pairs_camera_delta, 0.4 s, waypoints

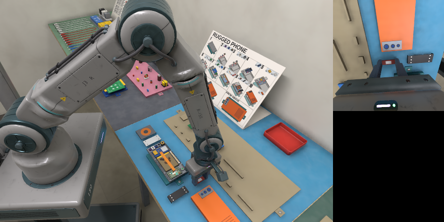R 117 237 780, 0 73 68, -85 36 -39, 37. Base. Camera 1523, 0 -74 -68

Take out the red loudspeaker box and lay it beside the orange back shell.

position x=+0 y=+7 z=+7 rotation rx=+0.0 ry=+0.1 rz=-0.1 grip=-36 | base forward=+0 left=+0 turn_left=+0.0
